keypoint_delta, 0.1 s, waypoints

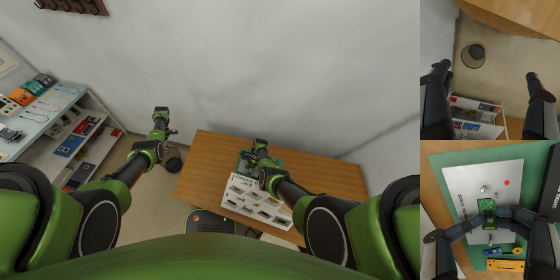R 291 996 363, 0 100 -1, 33 1 94, 16, tips 0 -17 129, 12 16 130, -12 16 130. L -287 858 501, 0 100 0, -3 0 -100, 126, tips 0 75 145, 12 -74 147, -12 -74 147. Base. Camera 1016, 0 86 52, 100 0 0

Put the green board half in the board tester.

R500501498499499497502499507t500497500i500504501m500504501 L500500500501500500501500500 B501500501
